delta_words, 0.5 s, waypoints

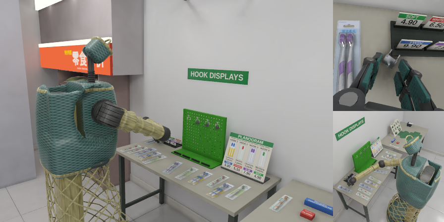R -68 756 2230, 48 84 26, 46 1 -89, 38. Base. Camera 798, 0 21 98, 100 -2 0

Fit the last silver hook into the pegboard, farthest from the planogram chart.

R left 10 down 8 away 5 tipaway 2 cw 17 tipright 7 close 24 B500500500
